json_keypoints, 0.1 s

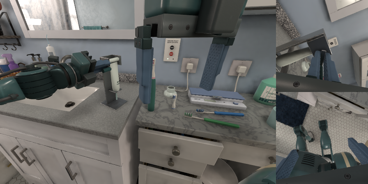R 244 -152 229, 0 0 -100, 0 -100 0, 110. L 547 -68 203, 59 -81 0, -46 -34 82, 9. Camera 114 -32 306, 83 -31 -46, -35 -94 0
{"right": {"points": [244.0, -152.5, 349.0, 244.2, -87.2, 229.1, 244.1, -217.2, 228.8]}, "left": {"points": [476.1, 29.1, 202.9, 540.4, -72.5, 215.3, 553.9, -62.7, 191.3]}}

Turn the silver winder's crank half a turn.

{"right": {"points": [244.6, -152.5, 349.1, 244.8, -87.2, 229.2, 244.7, -217.2, 228.9]}, "left": {"points": [479.1, 31.2, 198.2, 543.3, -70.6, 203.7, 556.8, -60.6, 192.1]}}
